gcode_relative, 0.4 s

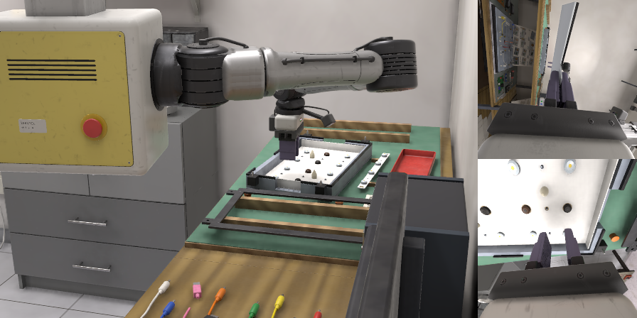R 420 -365 91, 0 0 -100, -99 14 0, 26. L 573 290 97, 27 -96 2, 0 2 100, 2. Base. Camera -1137 -469 586, 94 14 -31, 14 -99 -2

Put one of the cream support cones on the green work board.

T1 G91 G1 X-0.1 Y-52.8 Z-22.4 A-0.2 B-0.1 C-7.6 S26.2
T2 G91 G1 X0.0 Y0.0 Z0.0 A0.0 B0.0 C0.0 S0.0
